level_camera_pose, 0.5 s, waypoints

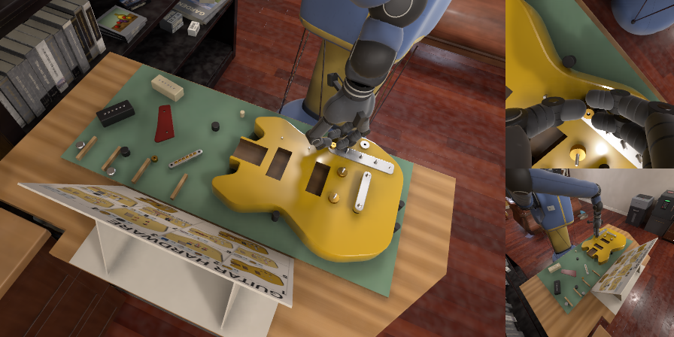R 242 654 485, 0 100 0, 94 0 34, 2, tips 0 -16 159, 15 5 157, -15 13 161. Base. Camera 716, 6 85 52, 100 -8 0
R560663371500600500594500534002t500500500i500500500m500500500 B500500500

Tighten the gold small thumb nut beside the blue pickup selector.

R559663370500600500534500594015t500494500i500511502m500504500
